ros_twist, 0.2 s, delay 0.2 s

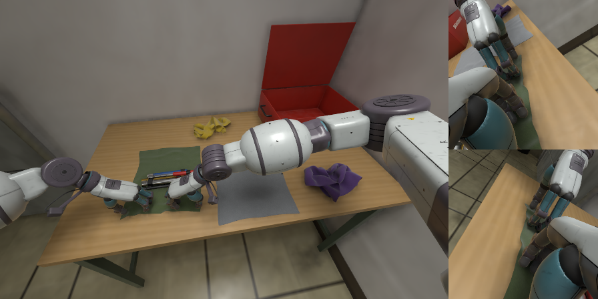R 538 54 821, 1 0 -100, 26 97 0, 56, tips 21 20 153, 30 96 155, 6 97 154. L 562 243 821, 0 0 -100, -2 100 0, 56, tips 21 -20 154, 30 -96 155, 6 -96 155. Base. Head -12 45. Camera 205 -17 1421, 69 -15 -71, -21 -98 0

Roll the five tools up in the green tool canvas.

right_twist: {linear: {x: 0.000, y: 0.006, z: -0.002}, angular: {x: 0.00, y: 0.00, z: 0.00}}
right_gripper: {position: 0.056}
right_thumb: {thumb_x: 0.003, thumb_y: 0.005, thumb_z: 0.000}
right_index: {index_x: 0.000, index_y: 0.000, index_z: 0.000}
right_middle: {middle_x: 0.000, middle_y: 0.000, middle_z: 0.000}
left_twist: {linear: {x: -0.002, y: -0.005, z: -0.001}, angular: {x: 0.00, y: 0.00, z: 0.00}}
left_gripper: {position: 0.054}
left_thumb: {thumb_x: -0.001, thumb_y: -0.008, thumb_z: 0.000}
left_index: {index_x: 0.000, index_y: 0.005, index_z: -0.002}
left_middle: {middle_x: 0.000, middle_y: 0.005, middle_z: -0.001}
cmd_vel: {linear: {x: 0.000, y: 0.000}, angular: {z: 0.00}}
head: {pan: 0.00, tilt: 0.00}
